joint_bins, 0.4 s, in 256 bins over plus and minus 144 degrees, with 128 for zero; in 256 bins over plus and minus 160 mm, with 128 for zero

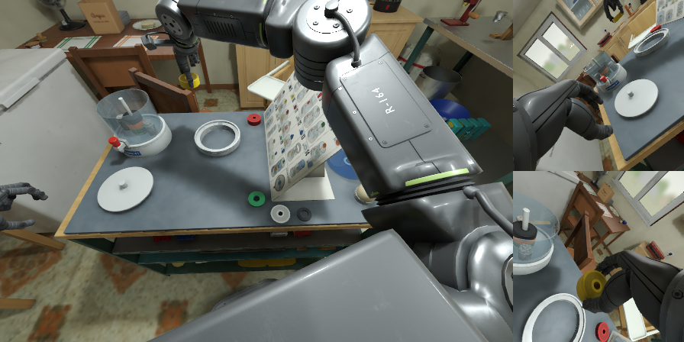R joints 109 9 -110 54 90 -59 46, 701 -51 246, 0 1 -100, 100 5 0, 46, tips 13 8 104, 21 68 105, 6 67 105, -9 36 47, -18 35 43. L joints 105 99 -110 124 83 -32 3, 455 345 162, 29 -12 -95, -87 39 -31, 40, tips 13 -13 104, 20 -66 105, 5 -65 105, -8 -34 56, -18 -32 50. Torso joints 692. Base. Head -22 54. Camera 119 -34 533, 55 -22 -81, -37 -93 0

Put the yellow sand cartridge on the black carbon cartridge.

128 129 128 129 128 128 128 101 129 128 128 127 127 127 128 128 128 128 128 128 128 128 128 128 128 128 129 127 128 129 126 128 128 128 128 128 128 128 128 128 128 128 128 128 128 128 128 150 196 128 128 128
